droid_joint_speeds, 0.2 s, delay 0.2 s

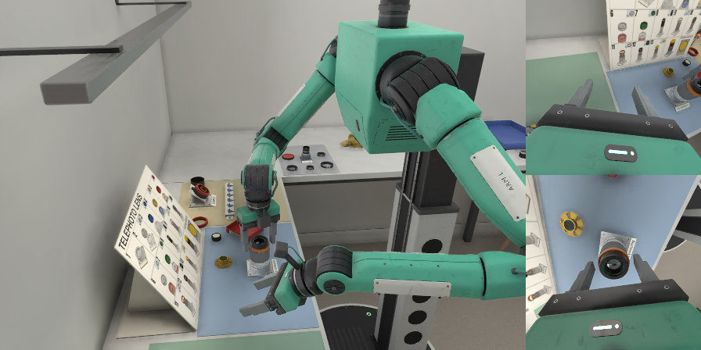R joints 40 4 -76 95 -140 100 150, 408 103 93, 0 0 -100, -94 -35 0, 74. L joints -34 47 8 122 -125 30 -14, 444 376 148, 74 -35 -57, -42 -91 0, 75. Torso joints 817. Base. Camera 482 1045 776, -8 -89 -44, -100 10 -1

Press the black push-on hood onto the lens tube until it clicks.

[0.07, 0.02, 0.02, 0.11, 0.07, 0.11, -0.07, 0.33, 0.00, 0.00, 0.00, 0.00, 0.00, 0.00, 0.00, 0.32, 0.000, 0.000, 0.000, 0.00]
